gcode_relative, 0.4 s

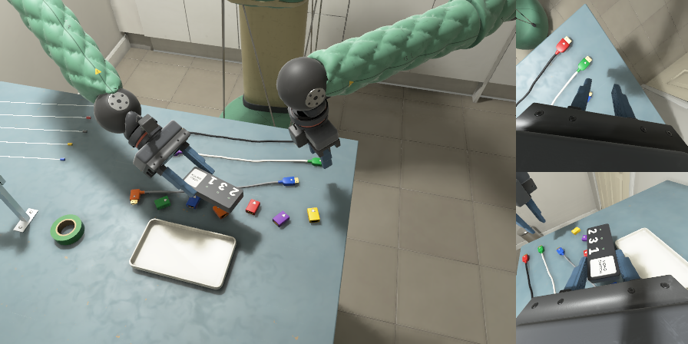R 921 -8 94, 34 81 -48, 92 -38 1, 49. L 815 227 93, -12 24 -96, 82 57 4, 38. Camera 1369 193 724, -61 -11 -79, -16 99 -1

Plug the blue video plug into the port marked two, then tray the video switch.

T1 G91 G1 X-5.1 Y-6.1 Z0.5 A0.0 B0.0 C1.5 S39.5
T2 G91 G1 X12.1 Y-57.0 Z-35.1 A2.1 B3.7 C-15.5 S37.6
